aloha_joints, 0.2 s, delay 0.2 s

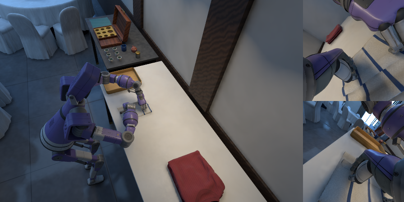R joints 96 28 -81 101 83 -53 -23, 443 70 18, 1 7 -100, 0 100 7, 13, tips 15 33 125, 21 61 126, 4 61 125, -12 62 122. L joints 101 32 -77 71 103 -59 -64, 597 68 18, 14 -3 -99, 1 100 -2, 13, tips 14 -33 125, 21 -61 126, 4 -61 126, -13 -62 122. Torso joints 380. Base. Camera 198 -1021 1416, 27 61 -75, 93 -37 4
[1.758, 0.552, -1.352, 1.239, 1.805, -1.032, -1.120, 0.13, 0.014, -0.033, 0.125, 0.021, -0.061, 0.126, 0.004, -0.061, 0.126, -0.013, -0.062, 0.122, 1.671, 0.486, -1.411, 1.770, 1.455, -0.921, -0.406, 0.14, 0.015, 0.033, 0.125, 0.021, 0.061, 0.126, 0.004, 0.061, 0.125, -0.012, 0.062, 0.122, 0.380, 0.000, 0.000, 0.000]

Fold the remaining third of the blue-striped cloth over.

[1.753, 0.556, -1.351, 1.238, 1.806, -1.033, -1.128, 0.33, 0.016, -0.020, 0.124, 0.021, -0.074, 0.125, 0.004, -0.071, 0.126, -0.013, -0.071, 0.122, 1.668, 0.480, -1.412, 1.763, 1.453, -0.919, -0.408, 0.32, 0.015, 0.020, 0.123, 0.021, 0.071, 0.125, 0.004, 0.071, 0.125, -0.012, 0.072, 0.122, 0.380, 0.000, 0.000, 0.000]
